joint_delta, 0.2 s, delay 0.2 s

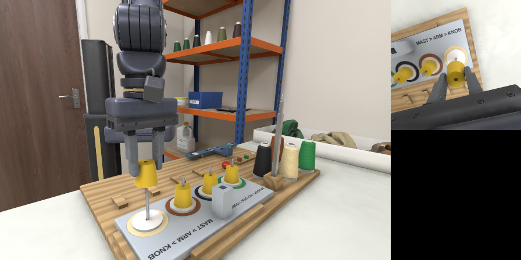R joints 86 59 50 0 71 -29, 106 -605 149, 0 0 -100, -83 -56 0, 35. Torso joints 546. Base. Camera 150 -935 284, 13 97 -21, 99 -13 2

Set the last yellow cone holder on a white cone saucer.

R503519495508490494494
